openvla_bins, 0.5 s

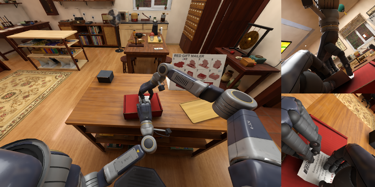R 41 33 642, 11 70 70, -99 1 13, 24, tips 15 26 124, 21 64 124, 4 67 125, -12 67 122, -28 70 109. L 30 67 591, -9 -25 96, 6 97 25, 0, tips 16 -41 124, 21 -52 125, 4 -53 125, -12 -47 121, -28 -49 109. Base. Camera 1393, 0 -70 -71

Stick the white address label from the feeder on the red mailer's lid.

128 128 128 128 128 128 77 128 128 128 128 130 128 128 128 128 128 128 128 128 128 128 128 128 131 39 133 122 38 127 139 129 128 118 129 128 120 129 128 117 128 128 115 128 128 128 128
